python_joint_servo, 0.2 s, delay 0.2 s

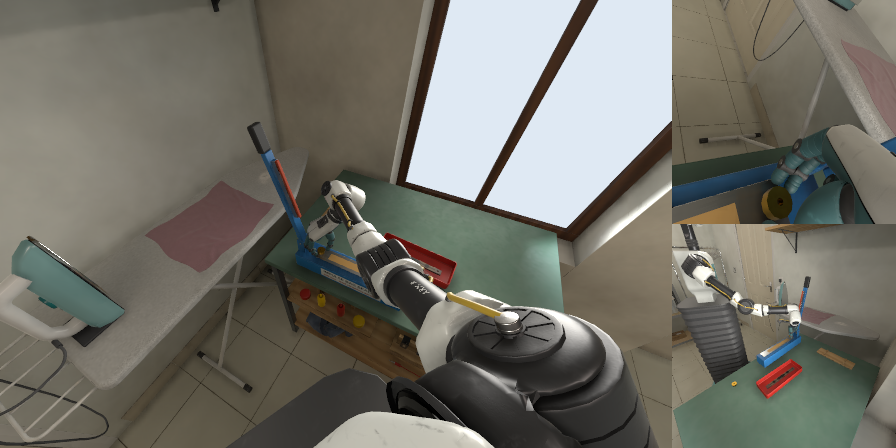R joints 42 17 45 50 -87 -88, 542 -295 97, 0 0 -100, 27 96 0, 31, tips 15 24 125, 24 70 125, 7 70 125, -10 41 66, -21 39 59. Torso joints 449. Base. Head -33 46. Camera 60 -48 793, 58 -37 -72, -54 -84 0
arm.servo_j([0.737, 0.300, 0.789, 0.866, -1.516, -1.536])
arm.gripper.move(0.031)
arm.move_thumb(0.015, 0.024, 0.125)
arm.move_index(0.024, 0.070, 0.125)
arm.move_middle(0.007, 0.070, 0.125)
arm.move_ring(-0.010, 0.041, 0.066)
arm.move_little(-0.021, 0.039, 0.059)
torso.move(0.449)
base.move(0.000, 0.000, 0.000)
head.move(-0.569, 0.808)

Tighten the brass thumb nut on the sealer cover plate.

arm.servo_j([0.736, 0.300, 0.790, 0.866, -1.516, -1.534])
arm.gripper.move(0.007)
arm.move_thumb(0.016, 0.037, 0.123)
arm.move_index(0.023, 0.062, 0.125)
arm.move_middle(0.007, 0.061, 0.125)
arm.move_ring(-0.010, 0.040, 0.065)
arm.move_little(-0.021, 0.039, 0.058)
